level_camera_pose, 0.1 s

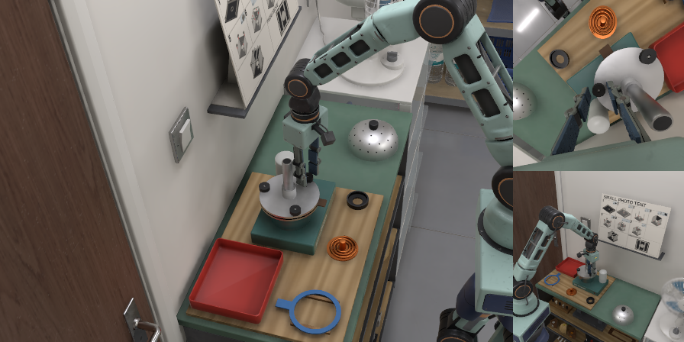R 25 1182 1189, 0 100 0, -64 0 -77, 36. Base. Camera 2188, -6 70 71, 100 8 0
R506795547500600500436500423036 B500500500

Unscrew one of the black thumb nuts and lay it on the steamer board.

R506795547500600500411500455036
